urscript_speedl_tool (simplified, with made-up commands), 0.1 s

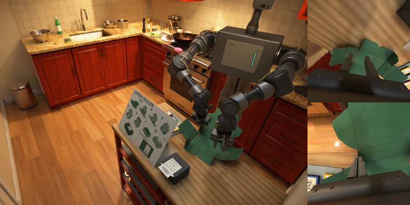R 350 855 943, 27 92 29, 74 0 -67, 2. L 376 781 682, 11 98 14, -86 3 50, 36. Base. Camera 924, 2 58 81, 100 -3 0

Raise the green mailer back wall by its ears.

right: speedl(in_tool([0.004, -0.006, -0.001, 0.00, 0.04, 0.00]), a=5)
right: rq_move(255)
left: speedl(in_tool([0.028, 0.031, 0.074, 0.02, -0.16, 0.39]), a=5)
left: rq_move(172)
set_base([0.000, 0.000, 0.00])
